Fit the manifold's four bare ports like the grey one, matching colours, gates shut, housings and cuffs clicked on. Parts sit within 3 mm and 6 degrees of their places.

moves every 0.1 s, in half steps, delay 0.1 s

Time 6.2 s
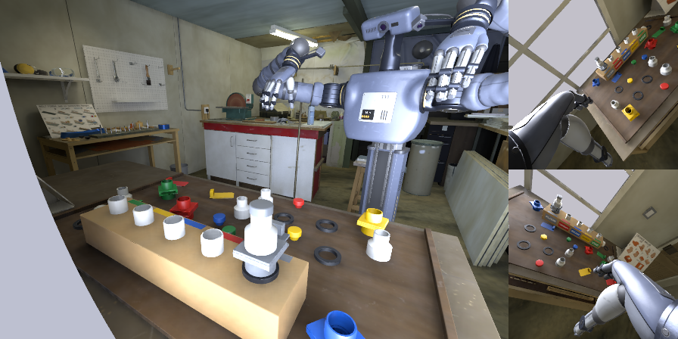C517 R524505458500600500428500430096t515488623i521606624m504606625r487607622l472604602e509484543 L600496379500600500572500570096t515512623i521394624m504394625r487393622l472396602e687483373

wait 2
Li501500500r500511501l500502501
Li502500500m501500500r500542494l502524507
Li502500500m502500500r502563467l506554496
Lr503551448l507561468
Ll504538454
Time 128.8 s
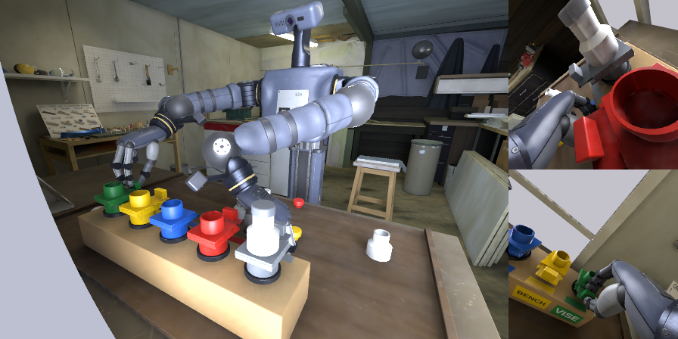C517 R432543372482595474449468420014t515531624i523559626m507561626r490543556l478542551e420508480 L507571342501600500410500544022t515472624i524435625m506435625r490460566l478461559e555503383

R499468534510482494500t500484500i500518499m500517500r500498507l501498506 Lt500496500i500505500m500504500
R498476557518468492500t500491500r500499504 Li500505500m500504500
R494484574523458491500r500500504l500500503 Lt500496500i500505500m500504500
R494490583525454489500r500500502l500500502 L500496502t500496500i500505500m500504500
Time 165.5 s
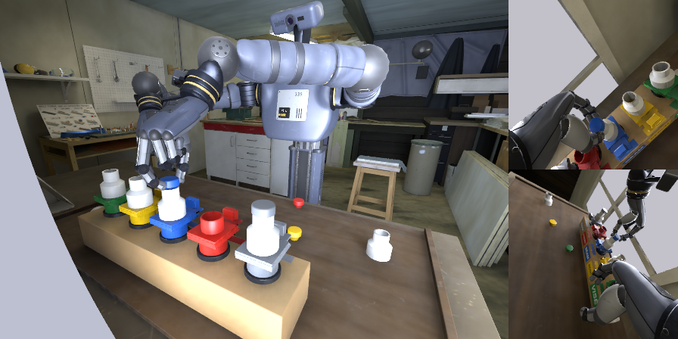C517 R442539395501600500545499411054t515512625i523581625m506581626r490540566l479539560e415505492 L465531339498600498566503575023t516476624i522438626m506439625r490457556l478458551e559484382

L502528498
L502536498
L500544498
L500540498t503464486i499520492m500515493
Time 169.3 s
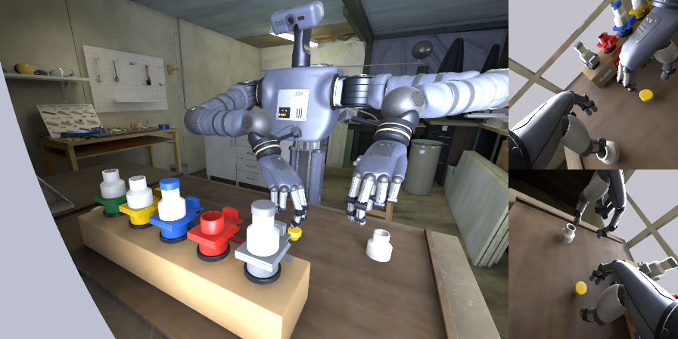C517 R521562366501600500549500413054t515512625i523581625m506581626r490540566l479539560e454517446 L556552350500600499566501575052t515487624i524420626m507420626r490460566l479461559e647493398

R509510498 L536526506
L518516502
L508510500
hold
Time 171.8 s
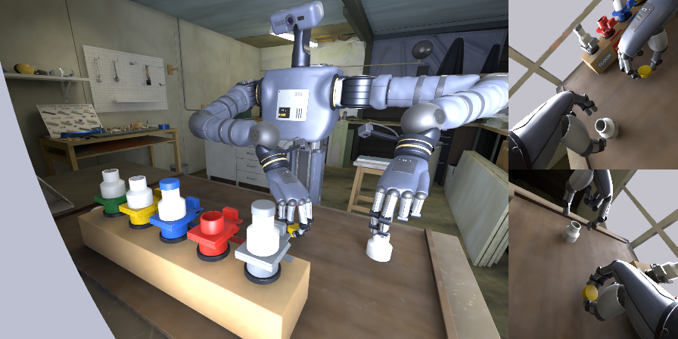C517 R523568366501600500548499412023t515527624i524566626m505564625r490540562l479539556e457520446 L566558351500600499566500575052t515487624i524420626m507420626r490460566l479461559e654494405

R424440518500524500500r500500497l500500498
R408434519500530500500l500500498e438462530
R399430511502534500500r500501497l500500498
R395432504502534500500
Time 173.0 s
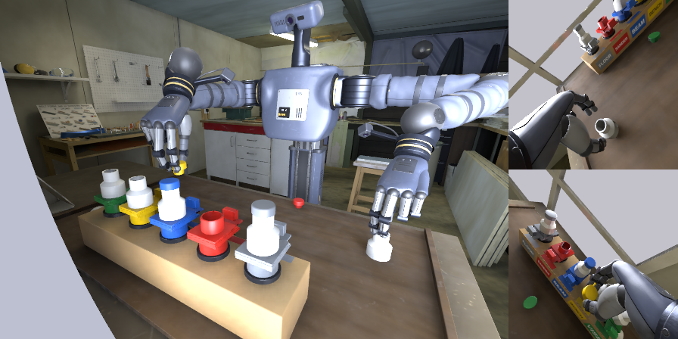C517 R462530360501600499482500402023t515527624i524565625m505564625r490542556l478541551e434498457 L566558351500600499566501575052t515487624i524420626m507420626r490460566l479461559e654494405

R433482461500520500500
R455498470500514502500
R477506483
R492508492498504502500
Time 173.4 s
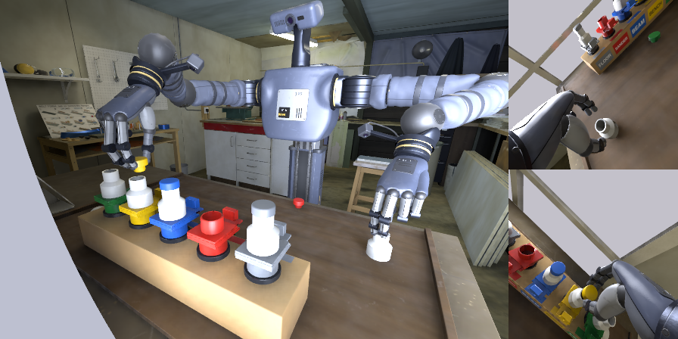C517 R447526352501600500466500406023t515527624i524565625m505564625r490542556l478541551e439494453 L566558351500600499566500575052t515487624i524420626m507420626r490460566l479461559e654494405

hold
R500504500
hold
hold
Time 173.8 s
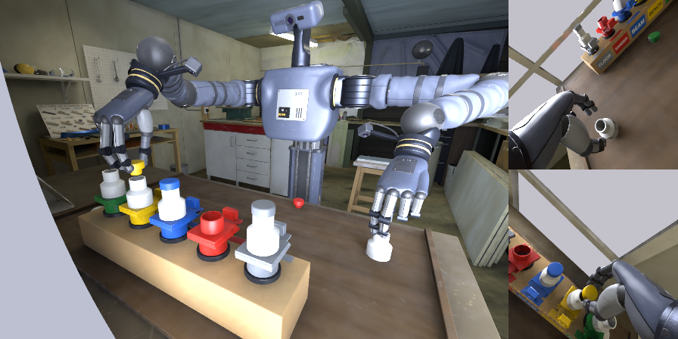C517 R446527351501600499464499407023t515527624i524565625m505564625r490542556l478541551e440495452 L566558351500600499566500575052t515487624i524420626m507420626r490460566l479461559e654494405

hold
R500504502501500504500
R499508504503500507500
R500510502501500504500
R500510500
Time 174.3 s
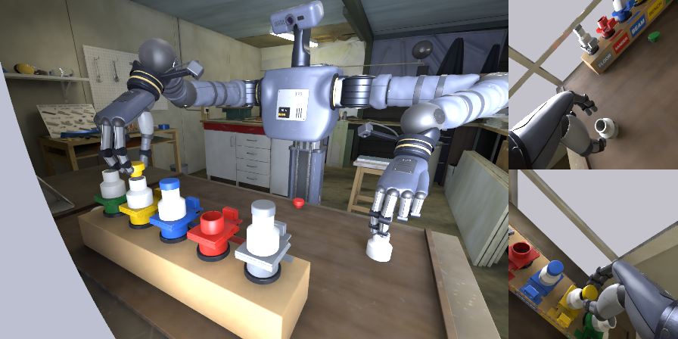C517 R445528351498600499464499407023t515527624i524565625m505564625r490542556l478541551e440495452 L566558351500600499566500575052t515487624i524420626m507420626r490460566l479461559e654494405

R500510500
R500510502
R500512502
R500512500
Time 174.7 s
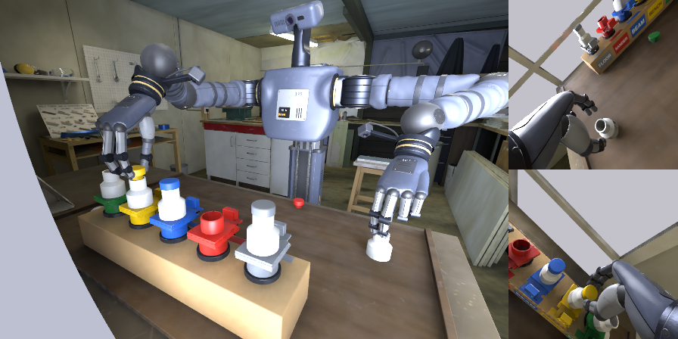C517 R445530351497600500464499407023t515527624i524565625m505564625r490542556l478541551e440496452 L566558351500600499566500575052t515487624i524420626m507420626r490460566l479461559e654494405

R498516500
R498522500
R498524500
R498526500
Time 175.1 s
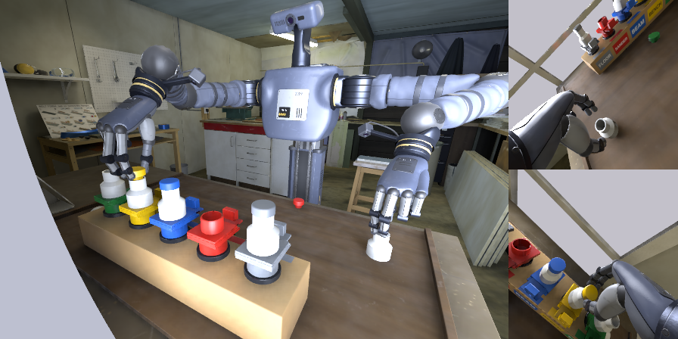C517 R446531351497600499465498407023t515527624i524565625m505564625r490542556l478541551e440497452 L566558351500600499566501575052t515487624i524420626m507420626r490460566l479461559e654494405

R498526500
hold
hold
R498524500
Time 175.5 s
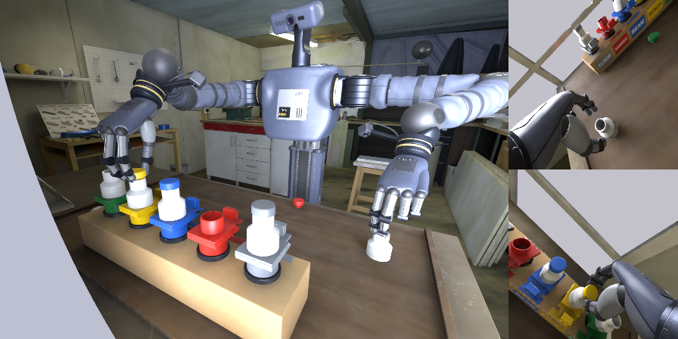C517 R446531351497600498465497407023t515527624i524565625m505564625r490542556l478541551e439497452 L567558352500600499566501575052t515487624i524420626m507420626r490460566l479461559e654494405

R498526500
R498534500
R498540500
hold
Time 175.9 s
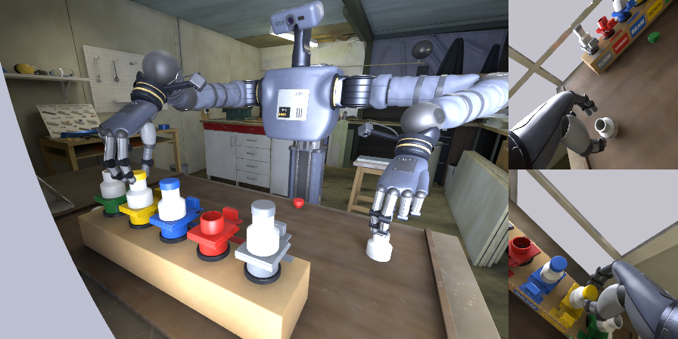C517 R446533351497600498464497407022t515527624i524565625m505564625r490542556l478541551e439498452 L567558352500600499566501575052t515487624i524420626m507420626r490460566l479461559e653494404

hold
R498526500e498498500
R498516500e500498498
R498510500e500498498
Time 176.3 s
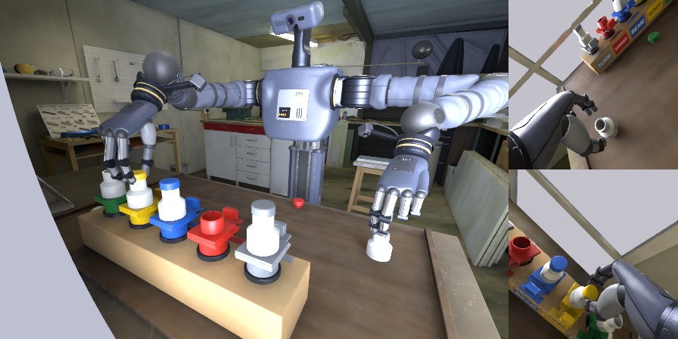C517 R446532351497600498464498407022t515527624i524565625m505564625r490542556l478541551e439497453 L567558352500600499566501575052t515487624i524420626m507420626r490460566l479461559e654494405

R498504500e500498500
R498502500
hold
hold
Rt502519495i499491498m500492497r500501500 L498510500t500495500i500506500m500506500
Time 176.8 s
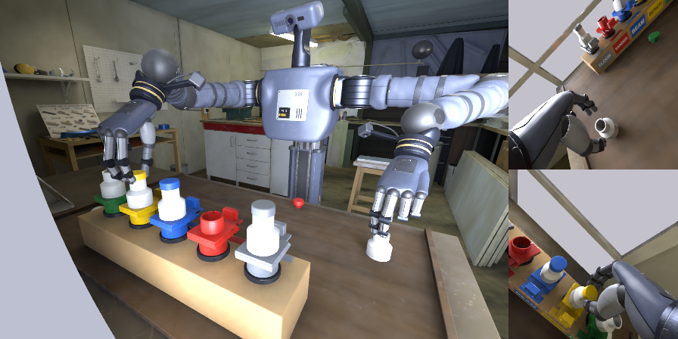C517 R445532351497600500464499407023t515527624i524565625m505564625r490542556l478541551e439497452 L566558351500600499566500575052t515487624i524420626m507420626r490460566l479461559e654494405

R498502500t500499500i500499500m500499500r500500499 L498522500
R498500500t500498500i500501500m500501500r500499500 L498528500t500495500i500506500m500506500
R500498500t500498500i500503500m500503500r500499500 L500528500t500496500i500506500m500506500
R500490502t500498500i500504500m500504500 L500522500t500496500i500507500m500506500
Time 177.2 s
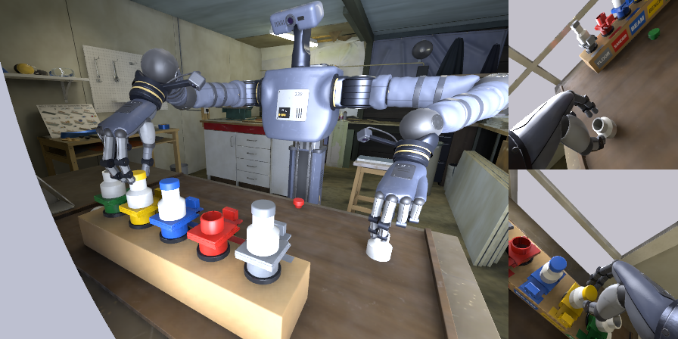C517 R445532351497600500464499407026t515524625i524566626m505565626r490542556l478541551e439497452 L566562351500600499566500575042t515483624i524425626m507425626r490460566l479461559e653495404

R502476502t500494500i500508500m500508500r500499502l500499501 L500514502t500496500i500507500m500506500
R508460510t500487500i500514500m500514500r500501504l500499503 L500508502t500496500i500507500m500506500
R520452521t500489500i500511500m501512500r500499505l501497504 Lt500496500i500507500m500506500
R542462542t500494500l501499506 Lt500496500i500507500m500506500
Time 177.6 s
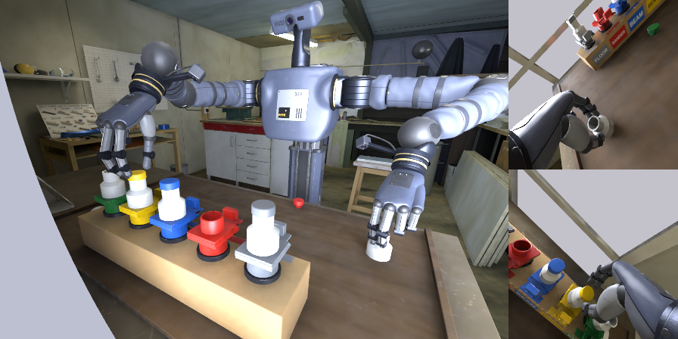C517 R446528352497600500464499407041t515518625i524575626m505574626r490541558l478541552e439494453 L566565351500600499566500575030t515478624i524434626m506433626r490460566l479461559e652495403

R566482562r500499506l500500504 Lt500496500i500507499m500506499
R584512565500500498500l500500502e476510524 Lt499500500i500502499m500506499
R592538557l500500502e486518515 L500498500t501486497i499507498m499506498r500500499l500500499
R593562541501500496500 L500488500t502472491i497513495m499510495r500500497l500500498
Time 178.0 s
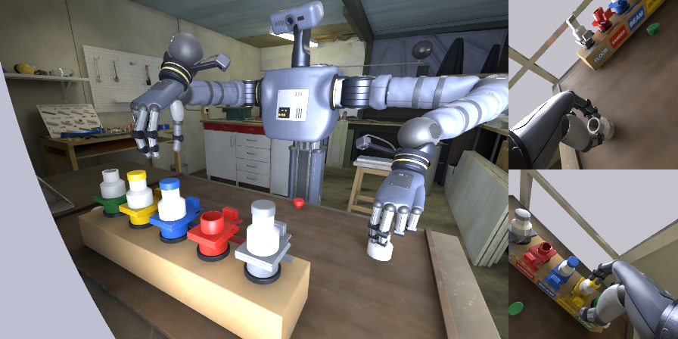C517 R459523363497600499464498407054t515512625i524581626m506581626r490540564l478539557e434494458 L566565351500600499566500575024t515477625i524439626m507439626r490460566l479461559e652496403

R589578524r500500501l500500502 L494476501t503470490i497513495m499510494l501500497
R579592505 L474462507t502474492m500510495r500500497
R565600492500498498500e519528486 L449452509i498515495m500512495r500500497l501499497e473486472
R549602484e533552481 L421440503r500500497e453480453
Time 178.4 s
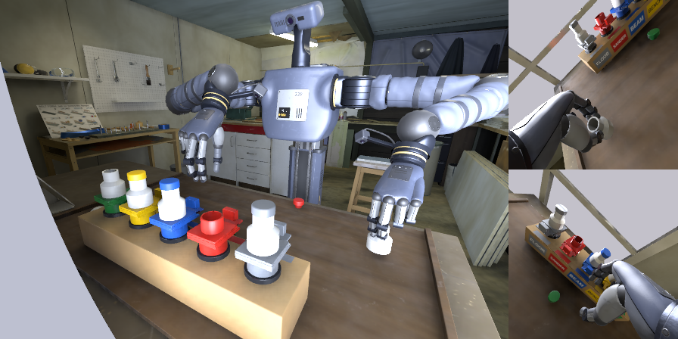C517 R476537369499600499464499407054t515512625i524581626m506581626r490540566l478539559e437503456 L565562351500600499566501575020t515474624i524439626m506439625r490460563l479461557e652495403

R532596483500500498500e534562485 L402434499r500500497l500500498e433478440
R519582488e524548493 L393438493t503474492i497514495r500500497l500500498e418476435
R508558492e513526497 L391440484
R503536497 L390444480
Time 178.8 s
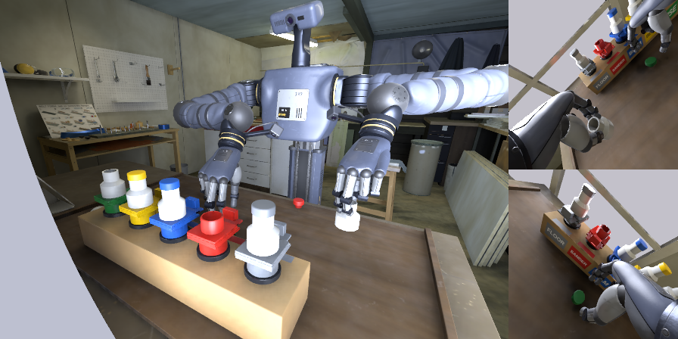C517 R486560366500600500465500406054t515512625i524581626m506581626r490540566l478539559e443512452 L544547351500600499566500575020t515475624i525440626m507439625r490460559l479460554e639490391

R502518500 L389446474r500499498l500499498
R500506500 L388450467
L388454461e388470469
L389460457t503472490i496515494m499513494r499499499l500499499
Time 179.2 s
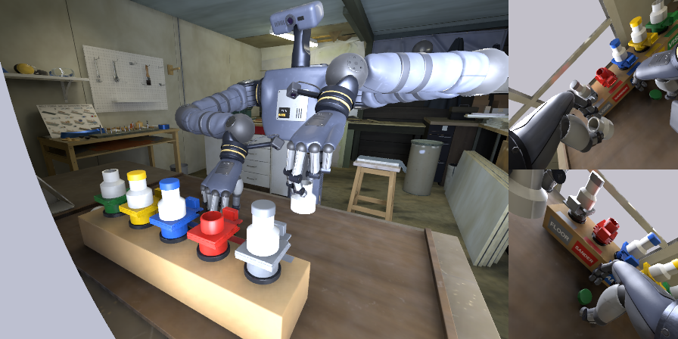C517 R486565365500600499465499406054t515512625i524581626m506581626r490540566l478539559e444515452 L520536345500600500566500575020t515475624i525440626m507439625r490459557l479459551e616485380

L391464454t504469489i496516494m499514494
L396474453t505466487i496518493m499516493r499499499
L406482453t505464486i496519492m499517492r500498499
L429494460
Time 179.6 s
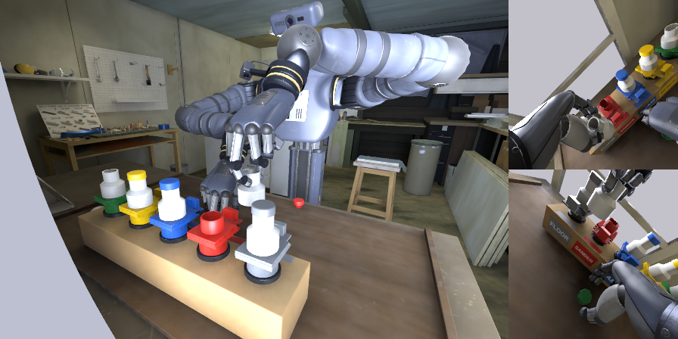C517 R486565365500600499465499406054t515512625i524581626m506581626r490540566l478539559e444515452 L497528335500600500566500575020t515474624i525440626m507439625r490458556l478458551e590481376

L455504472
L477510483
L492508492
hold
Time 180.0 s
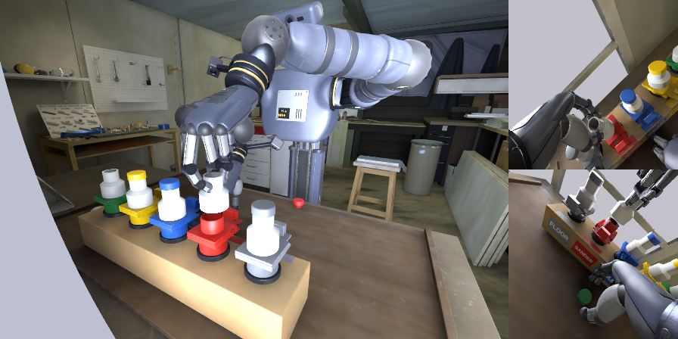C517 R486565365500600499465499406054t515512625i524581626m506581626r490540566l478539559e444515452 L485528329500600500566500575019t515474624i526441626m507439625r490457556l478458550e576483377

L500502500
hold
hold
L502502500
L500504498
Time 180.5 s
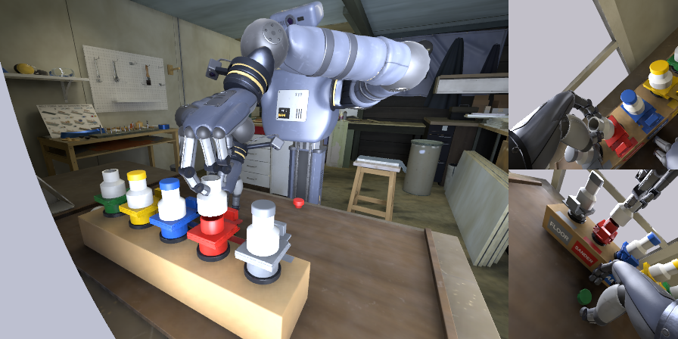C517 R486565365500600499465499406054t515512625i524581626m506581626r490540566l478539559e444515452 L485529329500600499566500575019t515474624i526441626m507439625r490457556l478458550e576483377

L498508498498500500500
L497510497e498496502
L498510500
L500508500t506464485i494519492
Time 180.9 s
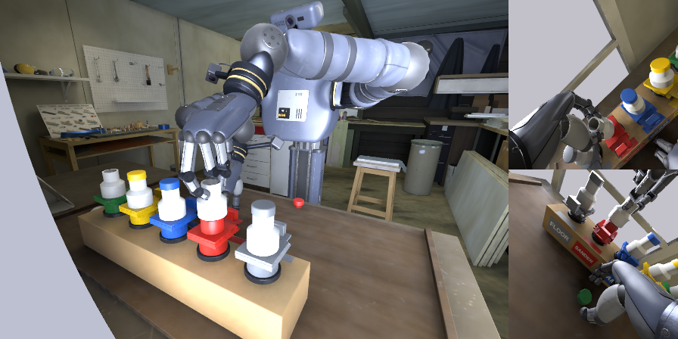C517 R486565365500600499465499406054t515512625i524581626m506581626r490540566l478539559e444515452 L485530328500600499566501575019t515474624i526441626m507439625r490457556l478458550e576483377

L502512500
L500512500
L500510500
L500510500
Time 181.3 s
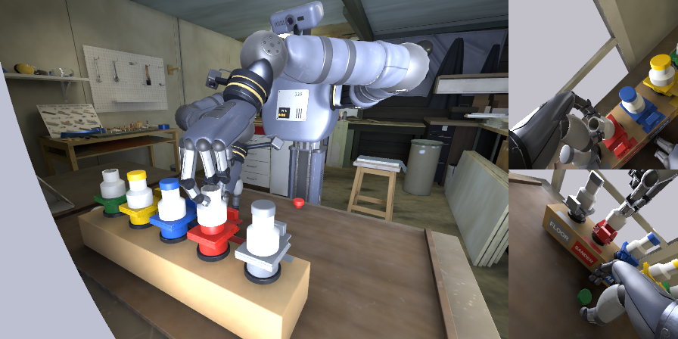C517 R486565365500600499465499406054t515512625i524581626m506581626r490540566l478539559e444515452 L485533328500600499566501575020t517474624i524440626m507440625r490457556l478458550e576484377

L500510500
L500508500
Lt502465485m498516492
hold
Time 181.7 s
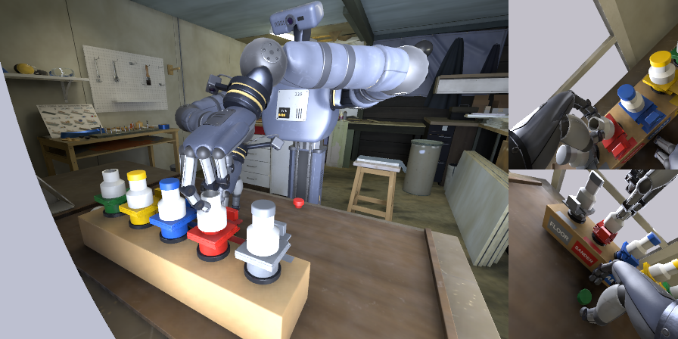C517 R486565365500600499465499406054t515512625i524581626m506581626r490540566l478539559e444515452 L484535328500600498566501575020t518474624i524440626m507440625r490457556l478458550e576485377

L500500502
hold
L502502500
L502508500t501466486i497521491
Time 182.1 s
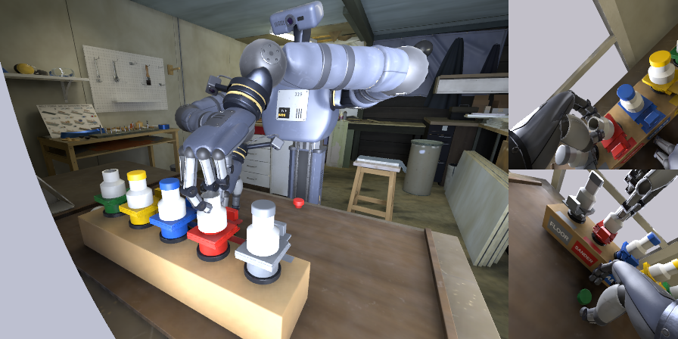C517 R486565365500600499465499406054t515512625i524581626m506581626r490540566l478539559e444515452 L484535328500600498566501575019t518474624i523439626m504440625r490457556l478458550e576485377

L500514500
L500518500
L500524500t500465486
L500534500
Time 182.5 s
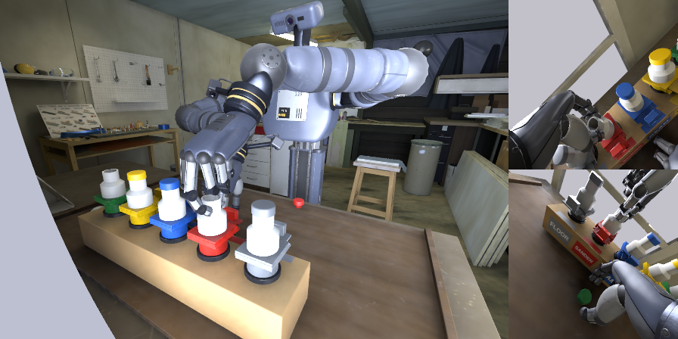C517 R486565365500600499465499406054t515512625i524581626m506581626r490540566l478539559e444515452 L484536328500600498566501575019t517474624i525440626m504441625r490457556l478458550e576486377

L500542500
L500550498t503465486i496519492
L502556498
L502554498
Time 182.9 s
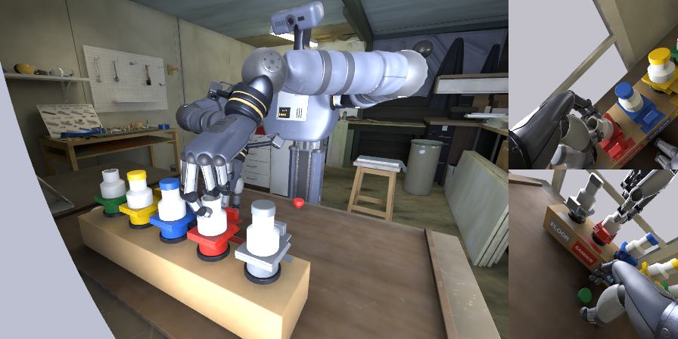C517 R487564366500600499465499406054t515512625i524581626m506581626r490540566l478539559e444515452 L484537328498600497566503575018t516474624i525441625m504441624r490457556l478458550e576488377

L502546498
L502534498
L500520498
L502508498
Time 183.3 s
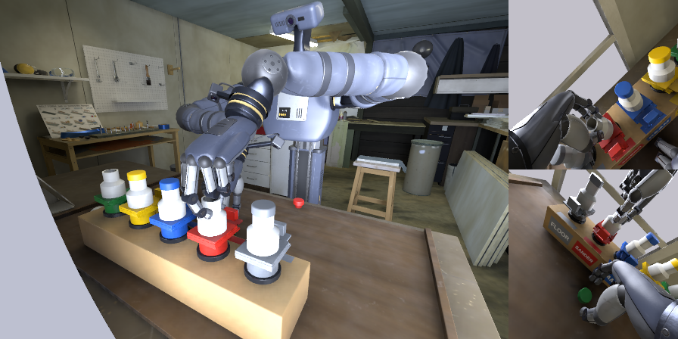C517 R487564366500600499465499406054t515512625i524581626m506581626r490540566l478539559e444515452 L484538328499600497566503575018t516474624i527442625m504441624r490457556l478458550e576488377

R498502498 L502500500
L502500500
hold
hold
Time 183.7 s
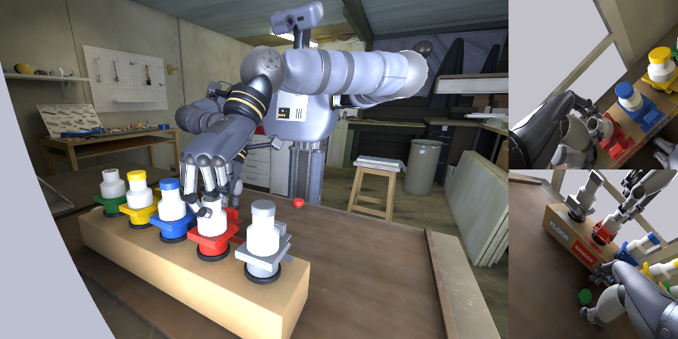C517 R486565365500600499465499406054t515512625i524581626m506581626r490540566l478539559e444515452 L484537328500600498566501575018t516474624i527441625m504441624r490457556l478458550e576487377

R502508500t500505500i499495500m500494500 L500500500t501476493i496512496m501510496
R502518500 Lt500494499i499503499m500503499
R500522500i500495500m500494500 Lt500501500i500499500m500499500
R500522500t500504500i500495500m500494500 Lt500502500i500498500m499498500
R502518500t500504500i500495500m500494500 L502500500t500503500i500497500m500497500
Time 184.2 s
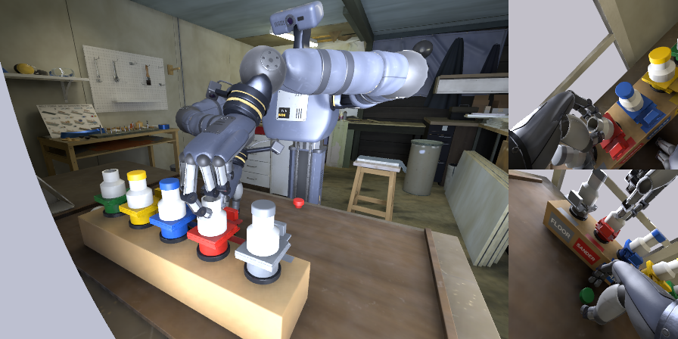C517 R486568365500600499465499406045t515516625i524577626m506575626r490540566l478539559e444517453 L484537328500600498566501575021t516476625i527440626m504440625r490457556l478458550e576487377

R502512500t500504500i500494500m500494500 Lt500504499i500493499m500494500r500501501l500500501
R500506500t500505500i500494500m500494500 Lt499511499i500482499m501485500r500502504l500501503
Rt500505500i500494500m500494500 Lt499511500i499480500m501483501l501503504
Rt500505500i500494500m500494500 Lt499507500i497487500m502487500r500502506l500501504
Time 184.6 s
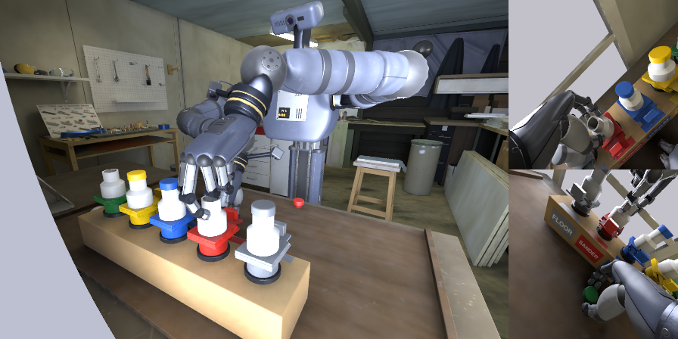C517 R486571365500600499465499406033t515521625i524570626m506568626r490540566l478539559e445518453 L485537328500600499566501575034t516481624i527432625m504432625r490458557l478459552e576487377

Rt500502500i500494500m500494500 Lr500500504l500501503
Rt500500499i500494500m500499499 Lr500500504l500500502
Rt500503500i500498500m500497499 L500498500r500500502l501500502
Rt501518496i499495498m500492497r500500499l501500499 L500488500r500500502
